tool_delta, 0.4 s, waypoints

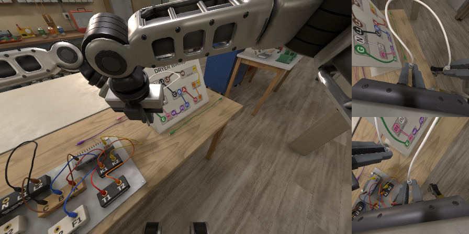R -83 246 240, 1 96 29, 100 0 -4, 10. L -123 253 335, 65 74 15, 22 0 -97, 10. Base. Head 0 45. Camera 1295, 0 71 71, 100 0 0

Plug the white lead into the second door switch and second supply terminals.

R500500500500500499490 L500500500500500500490 B498500535
